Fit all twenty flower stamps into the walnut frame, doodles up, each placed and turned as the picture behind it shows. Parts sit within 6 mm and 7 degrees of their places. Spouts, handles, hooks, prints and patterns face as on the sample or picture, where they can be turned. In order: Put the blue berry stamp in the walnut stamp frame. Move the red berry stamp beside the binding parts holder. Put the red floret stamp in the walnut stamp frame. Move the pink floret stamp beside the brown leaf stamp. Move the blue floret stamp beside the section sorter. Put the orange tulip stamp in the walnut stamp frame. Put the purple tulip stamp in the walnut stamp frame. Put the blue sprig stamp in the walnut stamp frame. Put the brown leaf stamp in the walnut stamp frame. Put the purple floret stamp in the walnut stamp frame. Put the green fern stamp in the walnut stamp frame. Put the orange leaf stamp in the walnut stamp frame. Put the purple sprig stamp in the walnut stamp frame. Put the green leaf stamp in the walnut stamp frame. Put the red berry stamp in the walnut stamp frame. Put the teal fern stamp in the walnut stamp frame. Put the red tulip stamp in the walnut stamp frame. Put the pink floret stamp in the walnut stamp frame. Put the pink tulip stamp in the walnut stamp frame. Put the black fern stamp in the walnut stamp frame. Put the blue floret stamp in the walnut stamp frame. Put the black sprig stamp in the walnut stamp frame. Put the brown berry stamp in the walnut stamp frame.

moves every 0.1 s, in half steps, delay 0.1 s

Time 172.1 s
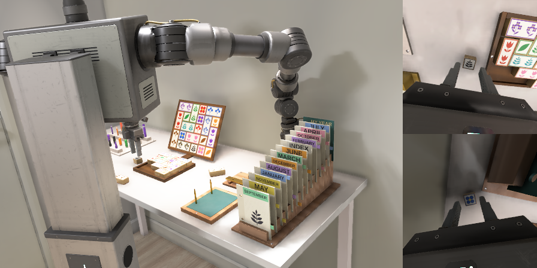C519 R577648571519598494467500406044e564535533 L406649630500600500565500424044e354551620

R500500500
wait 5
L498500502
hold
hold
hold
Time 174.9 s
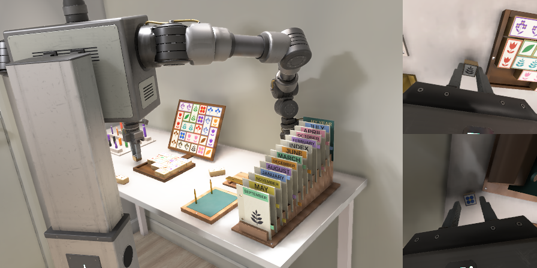C519 R577648571519598494467500406044e564535533 L407651630500600500565500424030e354553619

L538460441500494500500
L552468423500494500500e544484502
L559478411500492500500e560482500
L561488405498492502500e573482495
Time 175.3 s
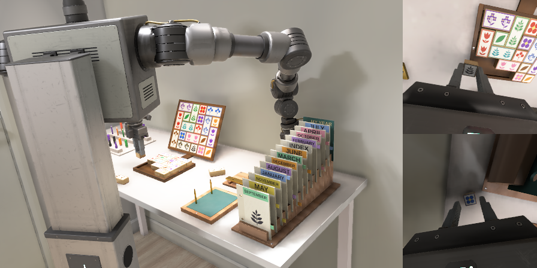C519 R577648571519598494467500406044e564536533 L416643615500600501569500427030e362549620

L559494407498492500500e580490488
L550502420500494500500
L538506435500494500500
L526510458
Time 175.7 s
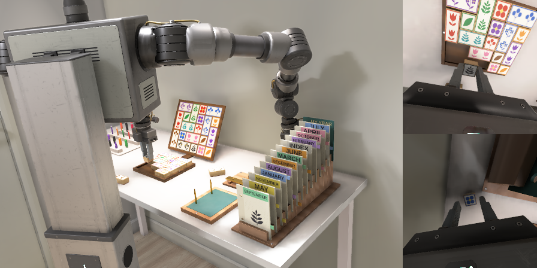C519 R577648571519598494467500406044e564536533 L426643600500600500572500430030e373548618

L516514475
L507516489
L502516496
L498510500
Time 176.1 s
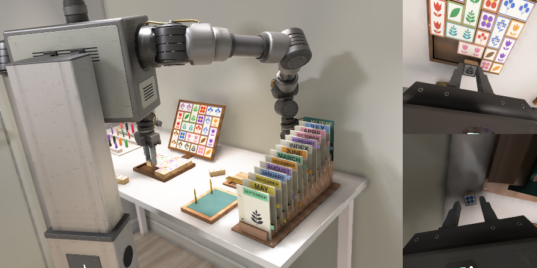C519 R577648571519598494467500406044e564536533 L429646595500600500573500431030e378551615

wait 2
L500500500
hold
R500504500 L500506500
R500514500 L500516502
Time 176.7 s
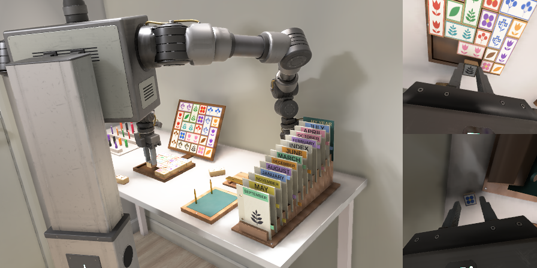C519 R577648571519598494467500406044e564536533 L429647595500600500573500431030e378553615

R500524500 L500524502
R500530502 L502524504
R500528502500502500500 L502522502
R500520500 L502522502
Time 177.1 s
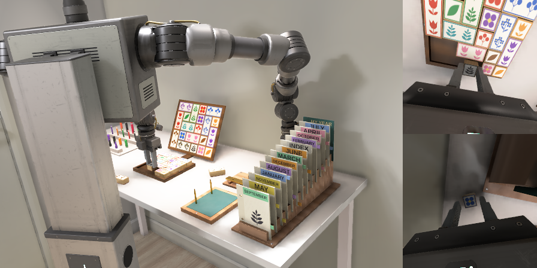C519 R577652571519598494467500406044e563538534 L429651596500600500573500431030e378555614

R500512500 L500520500
hold
R498502500500500500478 L500504498500500500510
L500500500500500500504
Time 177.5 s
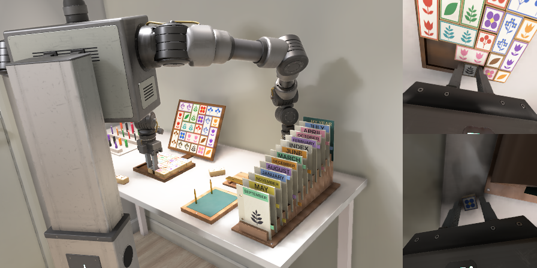C519 R577656571519598493466500406044e562541536 L429654596500600500573500431030e378557613

hold
hold
hold
R500500500
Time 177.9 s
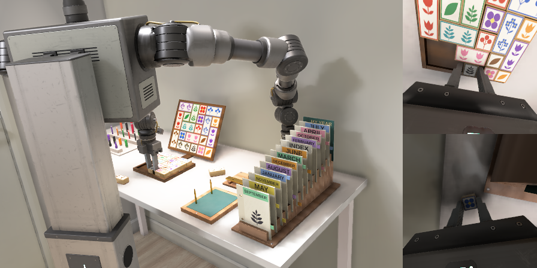C519 R577656571519598493466500406030e562541536 L429654596500600500572500431034e378557613

hold
hold
hold
R498484500 L500492500485500485500
R496470502500498500500 L500486498473500471500
